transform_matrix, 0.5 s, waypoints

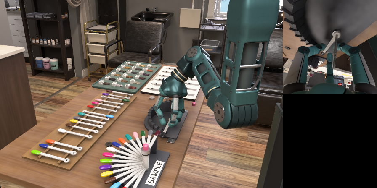R 250 -148 934, 4 39 -92, -97 23 6, 26, tips 0 -22 153, 18 10 152, -18 10 152. Base. Camera 208 641 1401, 16 -90 -42, -98 -18 0
matrix: -0.230 -0.973 0.039 0.250 -0.891 0.226 0.395 -0.148 -0.393 0.056 -0.918 0.934; gripper: 0.026; thumb: 0.000 -0.022 0.153; index: 0.018 0.010 0.152; middle: -0.018 0.010 0.152
base: 0.000 0.000 0.000

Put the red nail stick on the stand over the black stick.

matrix: -0.099 -0.995 0.024 0.252 -0.978 0.102 0.185 -0.177 -0.186 -0.006 -0.982 1.017; gripper: 0.027; thumb: 0.000 -0.023 0.153; middle: -0.019 0.011 0.152
